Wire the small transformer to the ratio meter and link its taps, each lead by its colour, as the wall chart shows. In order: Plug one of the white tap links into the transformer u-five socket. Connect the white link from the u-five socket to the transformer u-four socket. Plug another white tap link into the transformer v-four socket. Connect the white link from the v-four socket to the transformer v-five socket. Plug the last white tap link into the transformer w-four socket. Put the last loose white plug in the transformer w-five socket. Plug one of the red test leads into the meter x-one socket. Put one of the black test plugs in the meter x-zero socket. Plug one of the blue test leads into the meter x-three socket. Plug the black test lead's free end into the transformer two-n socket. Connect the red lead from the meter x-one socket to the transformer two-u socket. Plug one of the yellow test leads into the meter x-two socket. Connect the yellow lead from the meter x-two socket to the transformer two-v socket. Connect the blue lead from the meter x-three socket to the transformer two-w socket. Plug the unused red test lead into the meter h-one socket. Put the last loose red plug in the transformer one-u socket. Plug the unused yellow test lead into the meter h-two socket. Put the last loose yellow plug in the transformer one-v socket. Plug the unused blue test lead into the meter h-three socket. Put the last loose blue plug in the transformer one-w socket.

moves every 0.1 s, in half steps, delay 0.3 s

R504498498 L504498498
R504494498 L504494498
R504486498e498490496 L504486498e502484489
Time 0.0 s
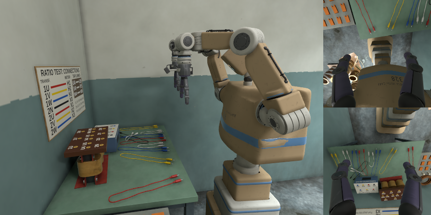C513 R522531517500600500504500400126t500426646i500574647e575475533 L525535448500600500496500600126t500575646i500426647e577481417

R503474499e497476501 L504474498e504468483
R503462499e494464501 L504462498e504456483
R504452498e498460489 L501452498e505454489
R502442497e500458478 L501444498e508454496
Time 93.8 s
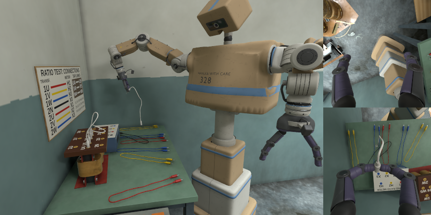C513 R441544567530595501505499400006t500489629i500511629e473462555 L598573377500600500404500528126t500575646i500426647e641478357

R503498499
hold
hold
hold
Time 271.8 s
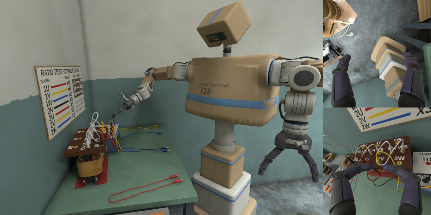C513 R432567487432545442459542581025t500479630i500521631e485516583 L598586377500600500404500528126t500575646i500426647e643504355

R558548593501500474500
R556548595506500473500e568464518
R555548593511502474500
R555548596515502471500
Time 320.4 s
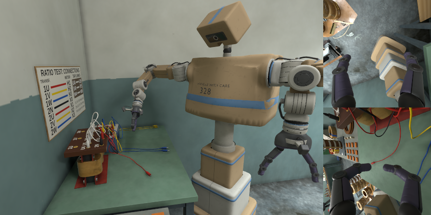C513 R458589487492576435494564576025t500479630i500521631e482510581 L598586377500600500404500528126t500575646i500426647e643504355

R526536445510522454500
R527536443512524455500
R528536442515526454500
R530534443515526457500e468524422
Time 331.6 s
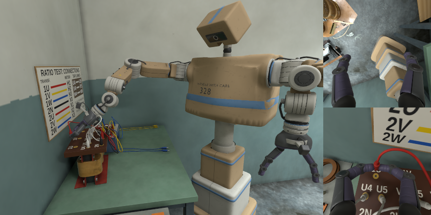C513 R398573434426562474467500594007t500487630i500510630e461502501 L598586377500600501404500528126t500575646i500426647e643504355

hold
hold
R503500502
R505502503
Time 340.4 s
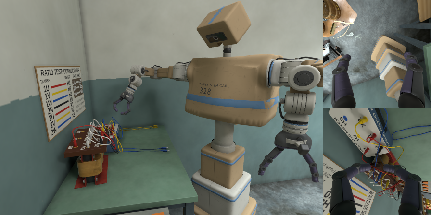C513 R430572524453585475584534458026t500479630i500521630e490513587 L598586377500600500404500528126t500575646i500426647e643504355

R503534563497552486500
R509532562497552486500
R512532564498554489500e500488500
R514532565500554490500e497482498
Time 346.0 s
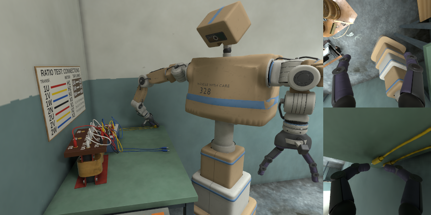C513 R485628617548576544432500573030t500476630i500523631e473525569 L598586377500600500404500528126t500575646i500426647e643504355

R503502499
hold
R503500499
hold
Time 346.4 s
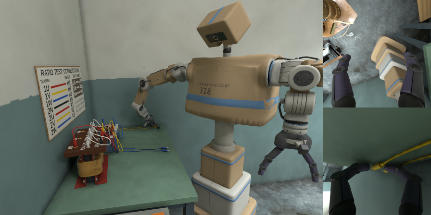C513 R485631617547577543432500573030t500476630i500523631e473529568 L598586377500600500404500528126t500575646i500426647e643504355

hold
Rt500506500i500496500
hold
Ri500495500
Ri500496501
Rt500501501i500496501
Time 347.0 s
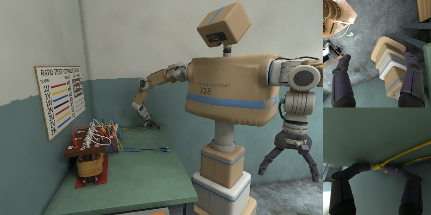C513 R485632617547577544432500573026t500479630i500522630e473529568 L598586377500600500404500528126t500575646i500426647e643504355

Rt500499501i500496501
Rt500497500i500495500
Ri500495500
Ri500495500
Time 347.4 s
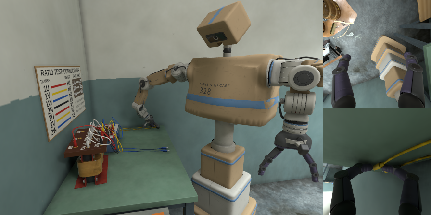C513 R485632617547577544432500573018t500483630i500517630e473529568 L598586377500600500404500528126t500575646i500426647e643504355

R503498499i500495500
Ri500495501
Ri500495500
Ri500495500
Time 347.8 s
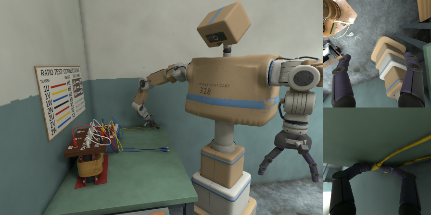C513 R485632617547577543432500573014t500480629i500511630e473529568 L598586377500600500404500528126t500575646i500426647e643504355

Rt500507498i500493496
Rt500514494i500485489
Rt500519490i500478482
Rt500516491i500480485
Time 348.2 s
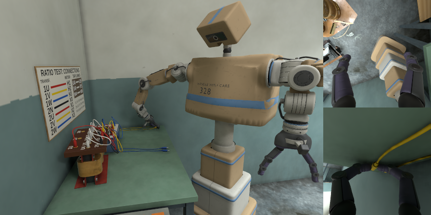C513 R485632617547577543432500573011t500480630i500507631e473529568 L598586377500600500404500528126t500575646i500426647e643504355

Rt500517489i500478482
hold
hold
hold
hold
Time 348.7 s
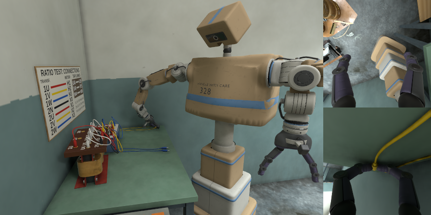C513 R485631617547577543432500573007t500483630i500507630e473529568 L598586377500600500404500528126t500575646i500426647e643504355

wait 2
R502496501
R502490501
R502480501t500514491i500481486
R503468499t500511494i500486491
R503458499499494502500t500507495i500491494
R501454496495486504500
R498456492492476504500
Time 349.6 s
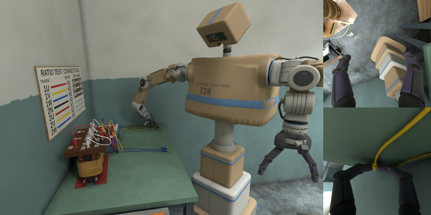C513 R485630617547577543432500573007t500483630i500507630e474528569 L598586377500600500404500528126t500575646i500426647e643504355

R498460489489466505500
R497466486485458507500
R497470483484452509500t500509495i500488493
R495470482483450508500t500511494i500486491e535438524
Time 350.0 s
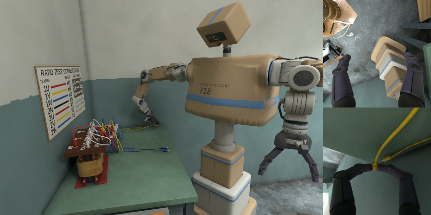C513 R485621616541579546425501566007t500483629i500507630e477516575 L598586377500600500404500528126t500575646i500426647e643504355

R495470482483450508500t500512492i500483488e535436517
R494470484481450506500t500514491i500481486e537442516
R495472482481452504500t500516490i500479484
R496472485482452502500t500516489i500478483
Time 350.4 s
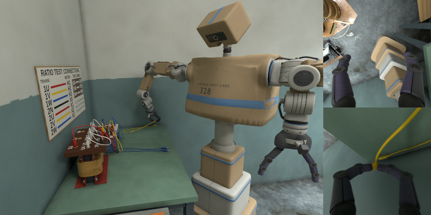C513 R483615613521586547407502537007t500483629i500507630e484502582 L598586377500600500404500528126t500575646i500426647e643504355

R497472483481450499500t500519488i500475482
R497470483480450498500
R496470485480450498500
R494470484482450498500
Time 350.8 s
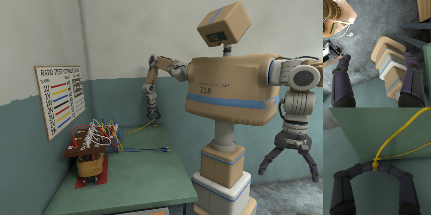C513 R481610609502592539400502501007t500483629i500507630e492491585 L598586377500600500404500528126t500575646i500426647e643504355

R495474482483450496500
R492474483486448495500t500516489i500476483
R490474483491448496500t500518487i500474480
R489476480493446495500
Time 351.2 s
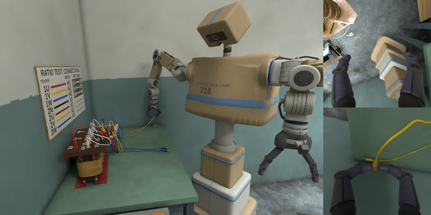C513 R479604605492596526406502465007t500484630i500508631e499482585 L598586377500600500404500528126t500575646i500426647e643504355

R490476479495446497500
R490476479497446498500
R490478479497448498500t500517488i500475481
R488478479496446495500t500516489i500477483
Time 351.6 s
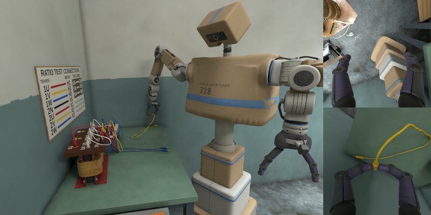C513 R476599600488598513431501428007t500484630i500507631e502476583 L598586377500600500404500528126t500575646i500426647e643504355

R489476480498446496500t500514491i500479486
R489476480498448496500t500512492i500482488
R490476479498448496500
R489476480499446494500t500510493i500486491
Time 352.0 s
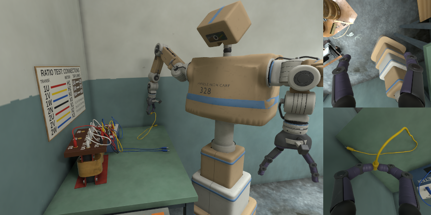C513 R474595596486599507459501409007t500484630i500507631e502473582 L598586377500600500404500528126t500575646i500426647e643504355

R489478480501446496500t500509494i500487492
R488478479501448496500
R489478478501448496500
R488480479501448496500
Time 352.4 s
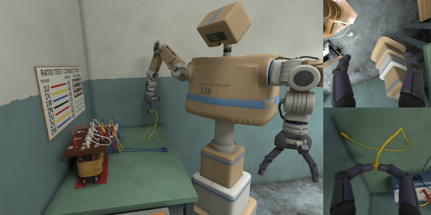C513 R471590591488599501497500400007t500484630i500507631e501469578 L598586377500600500404500528126t500575646i500426647e643504355

R488482479501448496500
R485484480501446496500
R486484478502446497500
R486484478502446497500t500511493i500485490
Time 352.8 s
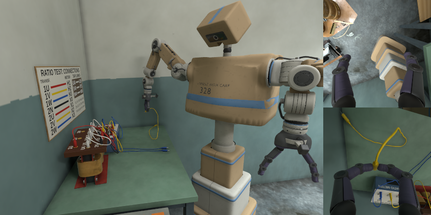C513 R468586587492600498535501406007t500484630i500507631e498466574 L598586377500600500404500528126t500575646i500426647e643504355

R488484479502448497500t500509494i500487492
R488486482502456497500t500510494i500486492
R495490489501476498500t500509494i500487492
hold
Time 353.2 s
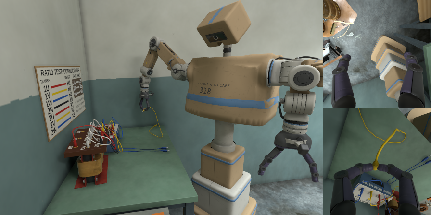C513 R465583582496600497569500428007t500484630i500507631e494464570 L598586377500600500404500528126t500575646i500426647e643504355

hold
hold
hold
R496492492503478499500
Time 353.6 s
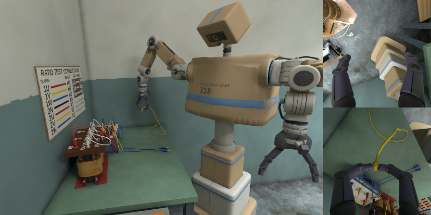C513 R463582579499600498583500444007t500484630i500507631e492463567 L598586377500600500404500528126t500575646i500426647e643504355

R488486482506456499500
R486482478506446499500
R486482478506446499500
R485484480506446499500t500510494i500486491
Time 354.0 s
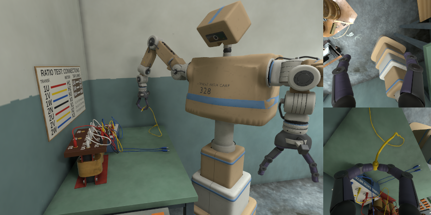C513 R462581578499600499588500453007t500484630i500507631e491462564 L598586377500600500404500528126t500575646i500426647e643504355

R486484481506448499500t500512492i500483489
R488486479507448500500t500509494i500487492
R488486479509448501500t500511493i500485490
R488488482508448503500i500485491
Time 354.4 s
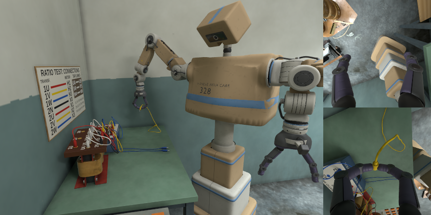C513 R459578575500600502599501485007t500484630i500507631e489460560 L598586377500600500404500528126t500575646i500426647e643504355

R490488483508446503500t500509494i500487492e506492492
R490488483508448503500t500511493i500485490e515496510
R490488483507448505500i500485491e518498520
R490488483507448505500t500509494i500487492e519500522
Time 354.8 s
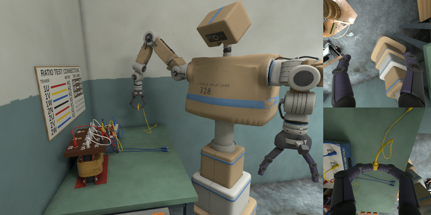C513 R456576570497600508597501524007t500484630i500507631e487458554 L598586377500600500404500528126t500575646i500426647e643504355

R490488483508448506500t500510494i500486491e518504527
R490490483507448507500i500487492e522508532
R490488483505448506500t500509494e524510536
R488488482504446508500e523514540
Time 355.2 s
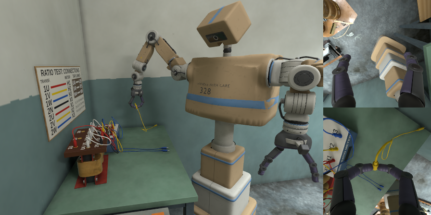C513 R452574566490599511577501563007t500484630i500507631e492457559 L598586377500600500404500528126t500575646i500426647e643504355

R487492484504448508500t500511493i500485490e521518541
R481502482502452511500t500513492i500482488e511522534
R470510477499458516500t500512493i500483489
R454514471496466524500t500509494i500487492
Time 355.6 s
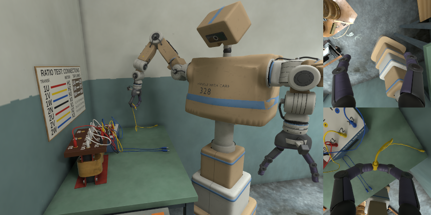C513 R450572563482598510552501586007t500484630i500507631e496459565 L598586377500600500404500528126t500575646i500426647e643504355

R443514466494470530500
R435498460497474537500t500510494i500486491
R430478454499476543500t500512492i500483489
R432454451503476546500t500514491i500481487
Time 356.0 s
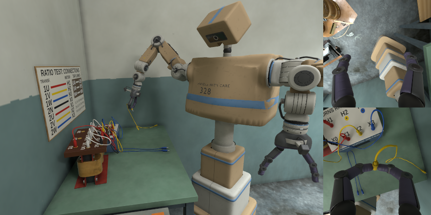C513 R442574558469595502522505597007t500484630i500507631e497464571 L598586377500600500404500528126t500575646i500426647e643504355

R437438450507476546500t500515490i500479485
R440434454509480543500t500517489i500476482
R441438459508484537500t500518488i500474480
R443454470506488526500t500518487
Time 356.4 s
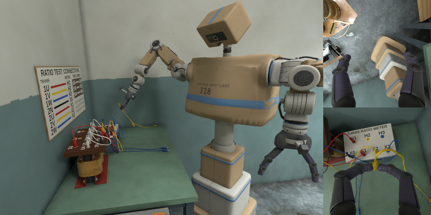C513 R427571548444582493501509600007t500484630i500507631e496470575 L598586377500600500404500528126t500575646i500426647e643504355

R443466478503492517500t500517488i500476481
R441478484500496510500t500513491i500481486
R442488489t500509494i500486491
R448500494t500510494
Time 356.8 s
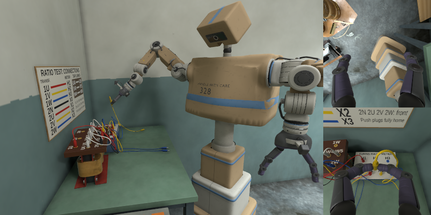C513 R413558539426566490487501599007t500484630i500507631e494472576 L598586377500600500404500528126t500575646i500426647e643504355

R456512494t500512492i500483488
R469528496t500511493i500484490
R478540497t500512492i500483488e468534490
R487550498t500509494i500487492
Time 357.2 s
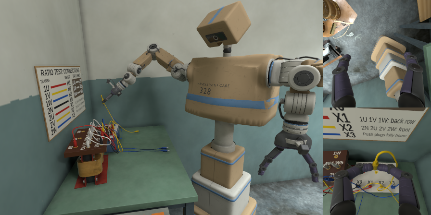C513 R401556536423563489485500599007t500484630i500507632e488476575 L598586377500600500404500528126t500575646i500426647e643504355

R491556499t500510494i500486491
R493558500t500509494i500487492
R493556500
R496552499
